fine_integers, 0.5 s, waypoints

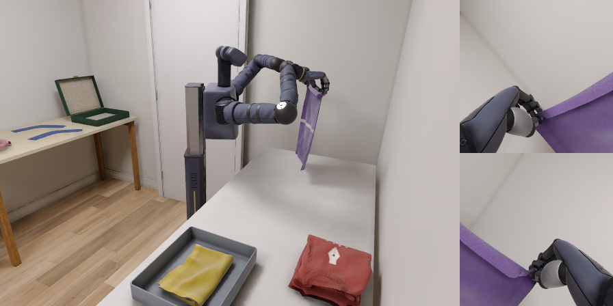R 545 -140 506, 54 4 -84, 84 6 55, 0, tips 13 39 125, 21 49 125, 2 50 126, -12 47 122, -28 49 109. L 528 107 504, 54 4 -84, -84 -6 -54, 0, tips 18 -44 121, 21 -61 126, 4 -56 124, -13 -53 122, -28 -54 109. Base. Camera 109 -1624 742, -1 93 -36, 100 2 2
54514,-14045,50572,18324,19679,5844,0,1314,3885,12472,2150,4884,12519,234,4989,12587,-1245,4675,12163,-2753,4855,10905,52844,10722,50388,-19523,18202,-5395,0,1808,-4439,12139,2129,-6053,12592,438,-5586,12417,-1256,-5261,12177,-2786,-5413,10934,0,0,0

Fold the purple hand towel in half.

52888,-14572,55223,18770,18722,5899,0,1898,7266,10796,1919,3141,11697,467,3925,12053,-1245,4669,12163,-2745,4852,10905,52895,10331,55041,-18698,18765,-5885,0,1918,-6560,11049,2029,-4053,11792,464,-4963,12122,-1256,-5161,12177,-2787,-5407,10935,-1,0,0
